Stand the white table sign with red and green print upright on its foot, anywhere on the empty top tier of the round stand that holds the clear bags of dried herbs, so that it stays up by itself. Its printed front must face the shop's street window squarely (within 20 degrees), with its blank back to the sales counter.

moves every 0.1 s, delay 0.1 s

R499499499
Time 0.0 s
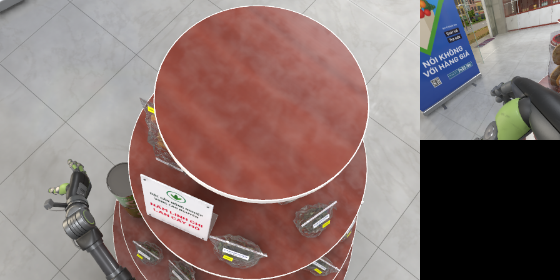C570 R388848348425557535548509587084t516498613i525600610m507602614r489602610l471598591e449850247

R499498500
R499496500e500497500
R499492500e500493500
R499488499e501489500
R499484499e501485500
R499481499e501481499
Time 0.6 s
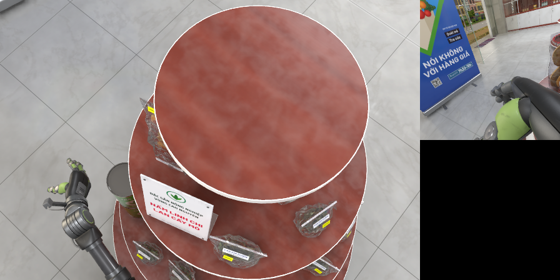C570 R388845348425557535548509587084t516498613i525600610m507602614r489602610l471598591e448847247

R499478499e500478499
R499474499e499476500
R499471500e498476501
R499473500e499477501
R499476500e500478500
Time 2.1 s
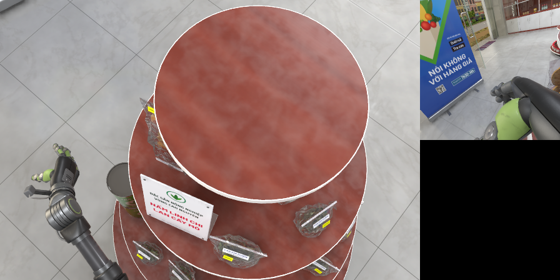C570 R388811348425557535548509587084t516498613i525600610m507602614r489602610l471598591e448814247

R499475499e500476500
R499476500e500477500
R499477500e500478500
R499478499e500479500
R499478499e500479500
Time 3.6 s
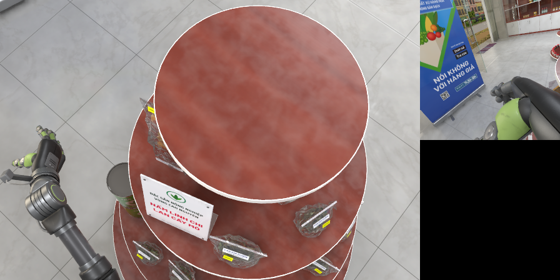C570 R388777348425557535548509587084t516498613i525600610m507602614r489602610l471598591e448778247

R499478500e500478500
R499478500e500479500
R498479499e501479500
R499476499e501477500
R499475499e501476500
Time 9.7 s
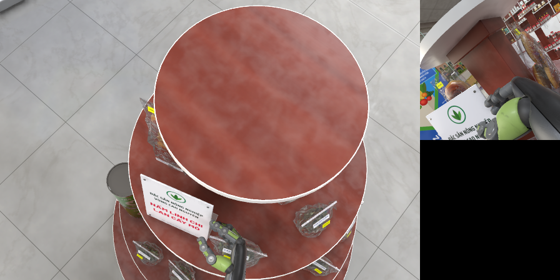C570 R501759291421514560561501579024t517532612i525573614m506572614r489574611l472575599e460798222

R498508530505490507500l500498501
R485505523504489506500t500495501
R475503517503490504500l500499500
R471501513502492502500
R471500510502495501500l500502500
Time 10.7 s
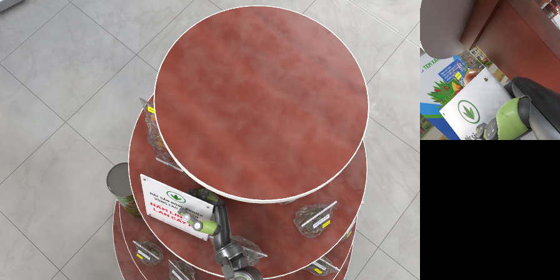C570 R488762308408500540540497592029t516527613i525572614m506572614r489573611l472574599e461797226

hold
hold
Rt500503500i500497500m500498500r500497500l500497500
Rt500505500i500495499m500496500r500495500l500495500
Rm500496500r500495500l500496500
Rt500505500i500497500m500495500r500495500l500501500
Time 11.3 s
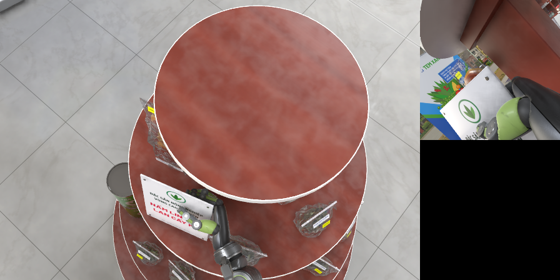C570 R488762308408500540540497592021t516531613i525567613m506569614r489569611l472570599e461797226

Rt500504500i500501500m500495500r500495500l500502500
Rt500504500m500495500r500495500
Rt500504500i500499500m500495500r500495500l500504500
Rt500505500i500501500m500495500r500494500l500505500
Rt500505500m500495500r500494500
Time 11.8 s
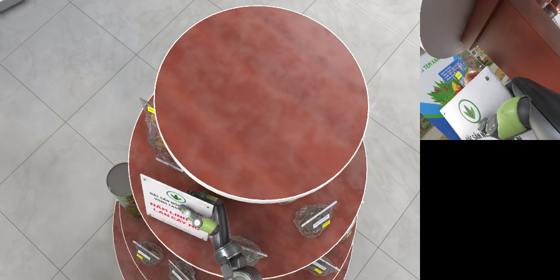C570 R488762308408500540540497592013t516536614i525568613m506562614r489562612l472575599e461797226

Rt500499500i500499500m500495500r500494500
Rt500498500i500501501m500495500r500494500
Rm500495500
Ri500497500
Ri500495499
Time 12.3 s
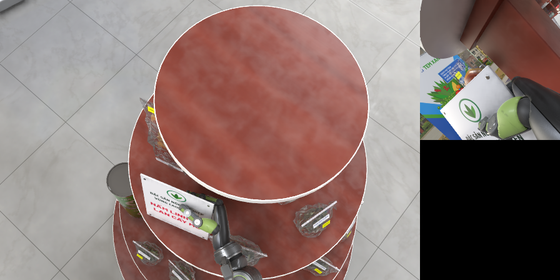C570 R488762308408500540540497592009t516536614i525566613m506555615r489554612l472576599e461797226

Ri500495499
hold
Ri500499500
hold
Ri500499500
Ri500497500
Ri500496499
Ri500496499
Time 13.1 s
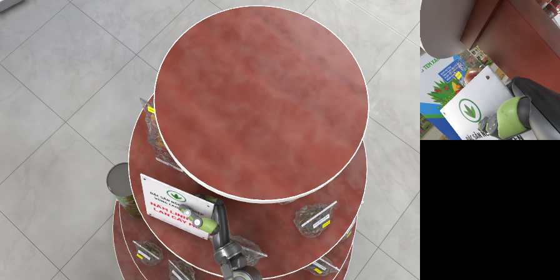C570 R488762308408500540540497592005t516536614i525559612m506555615r489554612l472576599e461797226

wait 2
Ri500498500
hold
Ri500497499
Rt501512496m500497498r500497499l500499500
Rt504527488i499491497m499493497l500498500
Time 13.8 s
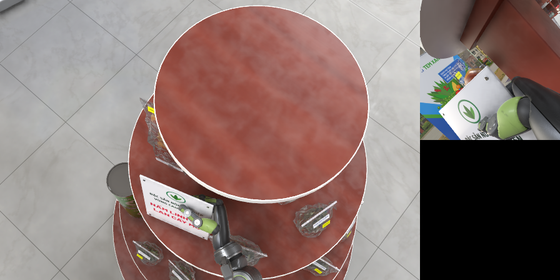C570 R488762308408500540540497592004t516535614i525555611m506555614r489554612l472576599e461797226

Rt507540476i498486493m499489494l500497500
R499498500t507539475i497483492m499489495l499497500
R497494500500503500500t507538476i497481491m499488494r500499500l499497500
R494491499500506500500t507536477i498480490r500495498l499497500e499507489
R489491497500510500500m499486493l500496500
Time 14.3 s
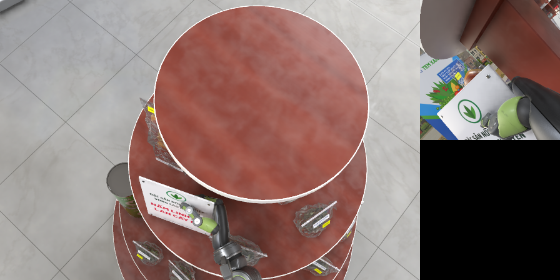C570 R488762308409500542542497591000t515541612i524556611m506554614r489553611l472567599e461797226

R485494496500514500500r500492497l500497500
R483496496500517500500t508537477i498482491m498487493r500494497l500497500
R481498497500519500500
R481498497500518500500
R481499497501518500500r499496498l500498500
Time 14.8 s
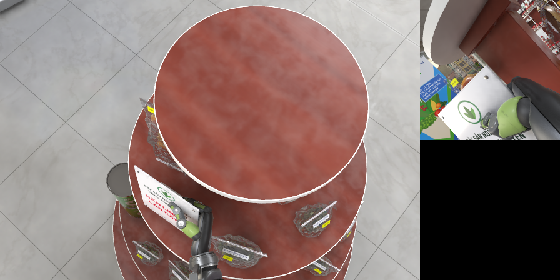C570 R481760307426500567567498574000t515540612i524555611m506553614r489551610l472562599e456810212

R483500498501515500500
R486503499500511500500
R489505499500508500500r500497499l500498500
R492507499500506500500
R495505500
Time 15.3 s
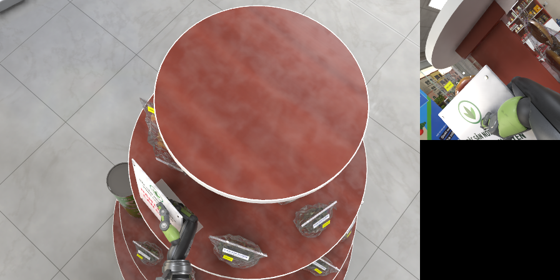C570 R476762306440500580580497560000t515540612i524555611m506553614r489552611l472559599e451814203

Rt509536478r500495498l500498500
hold
Rm499486492l500498500
hold
R498499501
Rl500498500
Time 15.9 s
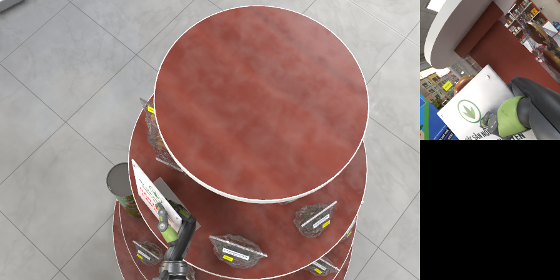C570 R475762306441500580580497559000t516540612i524555611m506553614r489552611l472557599e451815203

hold
R499499500
Rt507535480i498483492m499487493l500499500
R499500500t503516494i499492497m500494497r500498499
R499501500t500499500i500501500m500501500r500501500l500501500
R498501500499500499500l500502500
Rt500499499i500501500m499502500r500503500l500503501
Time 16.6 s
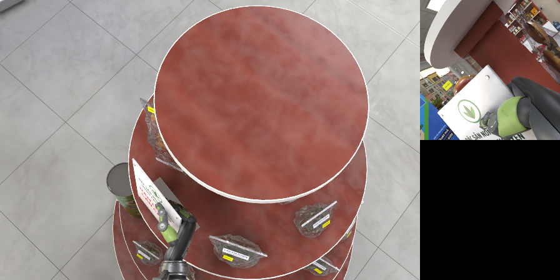C570 R475762306440500580580497560001t516539612i524557611m507554614r489552611l472555598e451815203

R498507501t500499499i500501501m500502500l500505501
R498516500t500497499i500503501m500505500r500506500l500506501
R498529499500498500500t500491500i500510502m500512500r500512501l500509501
R497540497500497501500t500494501m500512500r500510501l500508500
R497547497501496501500t500497502m500508500r500508500l500508500
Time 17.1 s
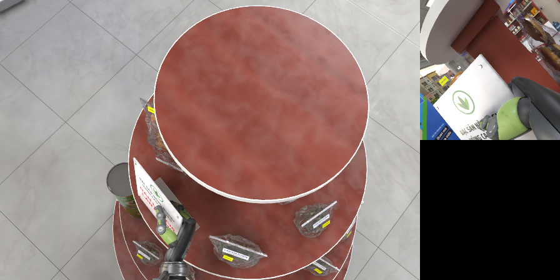C570 R475770306439501580579497561013t517533612i524563613m506562614r489561611l473562599e447820201

R496548497501497500500r500505500l500506500
R497540498500497500500i501500500e484515495
R497530499e492501489
R498518499e499494489
R499507499500499500500r500501500e501495493
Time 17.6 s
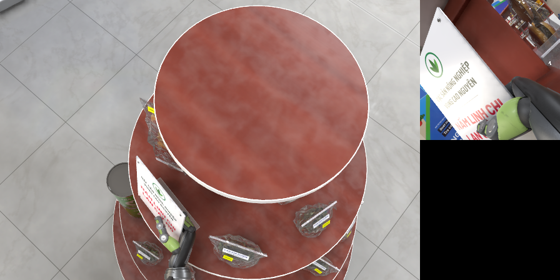C570 R474790305436500577577497564019t516532613i525567613m506567614r489567611l473569599e440825197

R499501500
hold
hold
R498499501t500504500i500498500m500496500r500497500l500496500
R497499501t500505500i500497500m500495500r500496500l500495500
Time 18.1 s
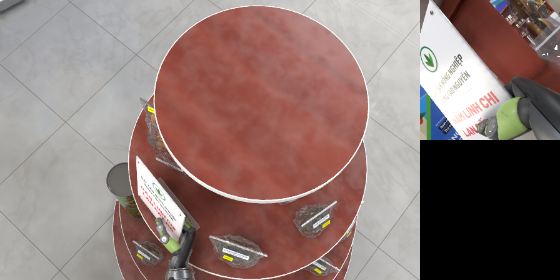C570 R474791305435500576576498565018t516533613i525567613m506567614r489568611l473569599e441825196

R496499501t500505500i500496500m500495500r500496500
R496500501t500505500i500496499m500495500r500495500l500497500
Rt500506500i500496499m500495500r500495500l500497500
R497500502t500506500i500494499m500495500r500495500
R497499502t500506500i500499500m500494500r500495500l500496500
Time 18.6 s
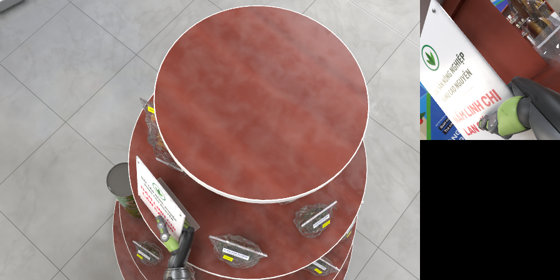C570 R473791305435500576576498565003t516540614i525559612m506559615r489561611l472563599e440825196

R497499502t501508497i499496499m500498499r500492500l500493499
R497499502t503524488i498488496m500495497l500493499
R497499503t506536477i497480492m500492495
Rt507538473i497478490m499490494
Rt508538475i497477490m499489495r499492497l500498500
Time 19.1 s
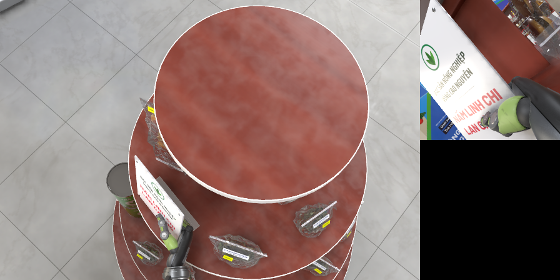C570 R472791306435500576576498565000t516544612i525559612m507557614r489555612l472555598e441825196

Rt508537476
hold
Ri497479490
R499498500e501495498
R499491500e501489498
R499482500e501482499
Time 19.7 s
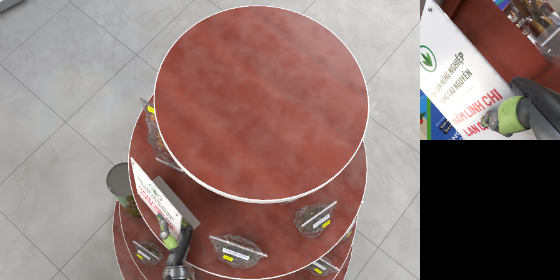C570 R472791306435500576576498565000t515543612i525558612m506556614r488554612l472554598e441823195

R498473500e501478501
R498470500e502475501
R498472500e501476501
R499478500e499478500
R499486500e497483500
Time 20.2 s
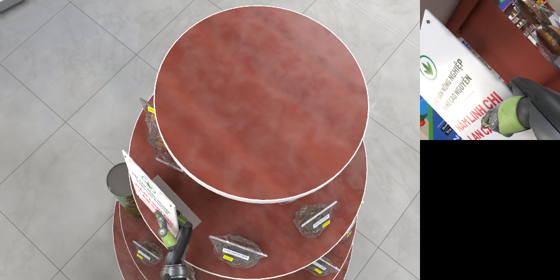C570 R472778306435500576576498565000t515543612i525558612m506556614r488554612l472554598e441811195

hold
hold
hold
hold
hold
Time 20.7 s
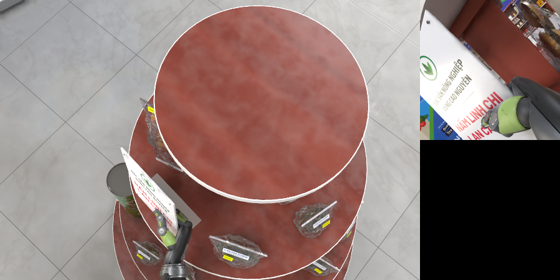C570 R472776306435500576576498565000t515543612i525558612m506556614r488554612l472554598e441809195

R497489499
R496477498501500500500t510538477m499490495r501492497
R495462496
R494453495502501501500
R494446495
